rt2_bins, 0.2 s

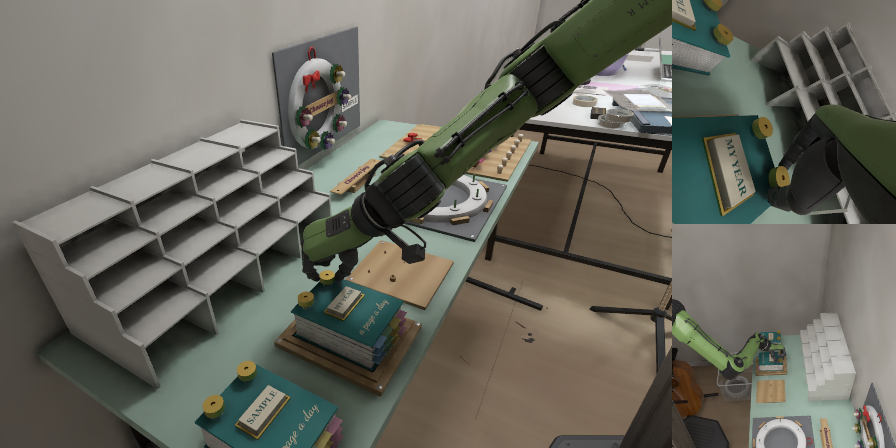R 372 -553 80, -18 -32 -93, 77 -64 6, 10, tips 15 29 125, 15 65 126, 6 43 74, -10 41 66. Base. Camera 719 -131 518, -56 -64 -53, -73 68 -5

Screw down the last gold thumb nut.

0 128 128 128 128 128 128 255 128 135 126 129 121 126 128 128 126 128 128 126 128 128 128
